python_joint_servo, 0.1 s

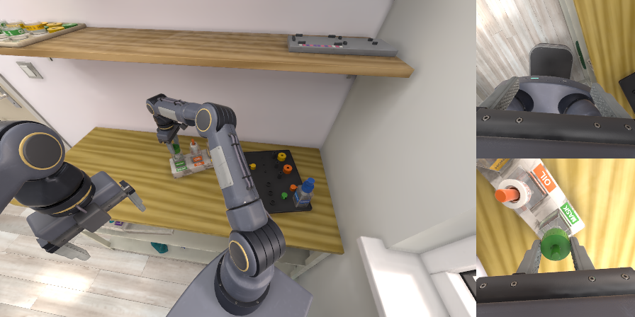R joints 19 50 16 51 -33 79 151, 614 -370 158, 0 0 -100, -44 90 0, 42. L joints -58 19 -7 89 -10 88 53, 308 -25 369, 0 0 -100, 0 -100 0, 110. Torso joints 558. Base. Head -54 47. Camera 20 -66 731, 40 -55 -74, -81 -59 0
right.servo_j([0.331, 0.877, 0.280, 0.882, -0.569, 1.377, 2.636])
right.gripper.move(0.042)
left.servo_j([-1.020, 0.327, -0.129, 1.549, -0.176, 1.544, 0.921])
left.gripper.move(0.110)
torso.move(0.558)
base.move(0.000, 0.000, 0.000)
head.move(-0.941, 0.827)

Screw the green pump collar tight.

right.servo_j([0.322, 0.881, 0.259, 0.871, -0.552, 1.382, 2.725])
right.gripper.move(0.057)
base.move(0.000, 0.000, 0.001)
head.move(-0.939, 0.827)
